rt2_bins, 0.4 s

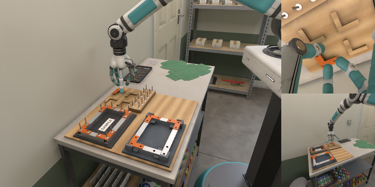R 708 -139 97, -2 1 -100, 97 -23 -2, 28, tips 0 -22 147, 107 -35 134, 13 17 146, -13 18 147, -113 -37 129. Base. Camera 576 779 560, 4 -87 -50, -100 -3 -3

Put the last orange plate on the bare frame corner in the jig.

0 165 101 104 127 127 100 211 128 128 128 128 128 128 128 128 128 128 128 128 128 128 128 128 128 128
